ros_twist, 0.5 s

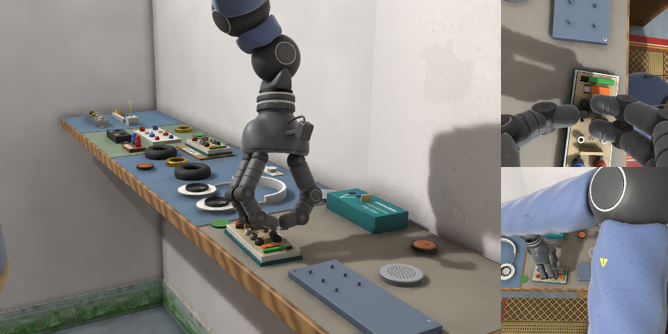R 564 159 33, -2 -34 -94, -91 -39 16, 10, tips 0 -17 159, 15 15 160, -15 16 160. Camera 473 -696 361, 6 96 -26, 100 -6 0

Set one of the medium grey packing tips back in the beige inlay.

twist: {linear: {x: 0.000, y: -0.001, z: -0.015}, angular: {x: 0.00, y: -0.01, z: 0.00}}
gripper: {position: 0.008}
thumb: {thumb_x: 0.000, thumb_y: 0.005, thumb_z: 0.000}
index: {index_x: 0.000, index_y: -0.005, index_z: 0.000}
middle: {middle_x: 0.000, middle_y: -0.006, middle_z: -0.002}
